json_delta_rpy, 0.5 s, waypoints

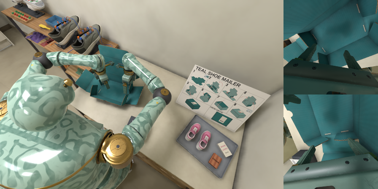R 527 -105 113, -23 2 -97, 97 -2 -23, 107. L 511 60 121, 7 3 -100, -71 -70 -7, 90. Base. Camera 70 -334 840, 50 15 -85, 30 -95 1

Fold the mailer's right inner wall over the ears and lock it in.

{"right": {"position": {"x": -1.6, "y": 0.0, "z": -5.6}, "rotation": {"roll": -0.1, "pitch": 1.6, "yaw": 0.1}}, "left": {"position": {"x": -35.3, "y": 59.9, "z": 31.1}, "rotation": {"roll": 2.9, "pitch": -1.1, "yaw": -39.3}}, "base": {"forward": 0.3, "left": 0.1, "turn_left": 0.0}}
